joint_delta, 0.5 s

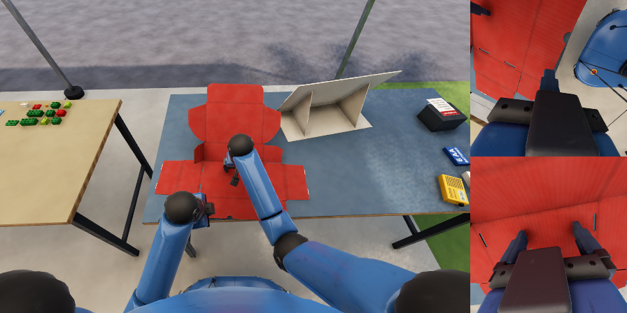R joints -25 19 94 -7 -100 26, 552 -20 798, 26 -1 -97, -4 -100 0, 93. L joints -24 -13 139 -1 -107 -58, 357 94 833, 30 -12 -95, -94 -17 -28, 0. Torso joints 585. Base. Head 0 54. Camera 99 -1 1502, 59 0 -81, 0 -100 0

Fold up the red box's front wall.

R499498483499515502501 L443505455450459461500 T499 E501500
